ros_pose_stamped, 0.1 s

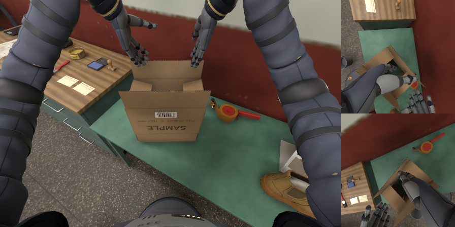R 574 -17 1260, 14 89 -44, 31 -46 -83, 30, tips 55 104 74, 26 144 97, 4 154 102, -17 142 101, -40 123 85. L 572 51 1261, 18 -88 -44, -29 -48 83, 66, tips 68 -40 115, 22 -117 119, 4 -124 121, -15 -128 112, -36 -118 91. Base. Head 0 52. Camera 125 0 1462, 62 0 -79, 0 -100 0
right_pose: {position: {x: 0.5735, y: -0.0167, z: 1.2599}, orientation: {x: -0.844, y: -0.099, z: -0.143, w: 0.508}}
right_gripper: {position: 0.0299}
right_thumb: {thumb_x: 0.0555, thumb_y: 0.1037, thumb_z: 0.0744}
right_index: {index_x: 0.0265, index_y: 0.1436, index_z: 0.0967}
right_middle: {middle_x: 0.0045, middle_y: 0.1536, middle_z: 0.1017}
right_ring: {ring_x: -0.0171, ring_y: 0.1422, ring_z: 0.1010}
right_little: {little_x: -0.0402, little_y: 0.1230, little_z: 0.0850}
left_pose: {position: {x: 0.5716, y: 0.0509, z: 1.2614}, orientation: {x: 0.846, y: -0.079, z: 0.154, w: 0.504}}
left_gripper: {position: 0.0656}
left_thumb: {thumb_x: 0.0683, thumb_y: -0.0399, thumb_z: 0.1150}
left_index: {index_x: 0.0224, index_y: -0.1170, index_z: 0.1186}
left_middle: {middle_x: 0.0045, middle_y: -0.1238, middle_z: 0.1213}
left_ring: {ring_x: -0.0151, ring_y: -0.1283, ring_z: 0.1116}
left_little: {little_x: -0.0357, little_y: -0.1177, little_z: 0.0915}
base: {forward: 0.0000, left: 0.0000, turn_left: 0.000}
head: {pan: 0.000, tilt: 0.908}

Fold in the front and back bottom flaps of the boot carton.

right_gripper: {position: 0.0303}
right_index: {index_x: 0.0265, index_y: 0.1438, index_z: 0.0962}
right_middle: {middle_x: 0.0044, middle_y: 0.1540, middle_z: 0.1015}
right_ring: {ring_x: -0.0173, ring_y: 0.1451, ring_z: 0.0968}
right_little: {little_x: -0.0404, little_y: 0.1232, little_z: 0.0842}
left_pose: {position: {x: 0.5714, y: 0.0508, z: 1.2615}, orientation: {x: 0.846, y: -0.079, z: 0.155, w: 0.504}}
left_gripper: {position: 0.0960}
left_thumb: {thumb_x: 0.0201, thumb_y: 0.0082, thumb_z: 0.1242}
left_index: {index_x: 0.0213, index_y: -0.1083, index_z: 0.1231}
left_middle: {middle_x: 0.0039, middle_y: -0.1082, middle_z: 0.1253}
left_ring: {ring_x: -0.0126, ring_y: -0.1085, ring_z: 0.1211}
left_little: {little_x: -0.0283, little_y: -0.1045, little_z: 0.1015}
head: {pan: 0.002, tilt: 0.906}
